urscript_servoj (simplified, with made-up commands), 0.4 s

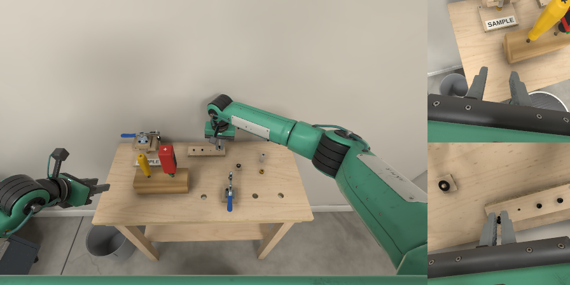R joints 64 10 -81 62 -115 82 -123, 671 -22 56, 0 -1 -100, 9 100 -1, 8. L joints -23 54 6 134 -133 62 8, 441 348 159, 56 -25 -79, -41 -91 0, 36. Torso joints 794. Base. Head 0 50. Camera 132 3 731, 64 0 -77, 0 -100 0
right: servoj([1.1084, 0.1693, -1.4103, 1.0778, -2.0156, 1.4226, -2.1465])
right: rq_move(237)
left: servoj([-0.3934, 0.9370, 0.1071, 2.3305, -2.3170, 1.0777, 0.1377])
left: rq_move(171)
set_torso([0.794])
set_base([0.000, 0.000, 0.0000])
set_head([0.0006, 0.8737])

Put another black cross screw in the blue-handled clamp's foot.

right: servoj([1.0494, 0.2861, -1.3454, 1.4243, -2.0983, 1.5513, -1.4683])
right: rq_move(255)
left: servoj([-0.3932, 0.9378, 0.1082, 2.3307, -2.3155, 1.0783, 0.1379])
set_base([0.000, 0.000, 0.0001])
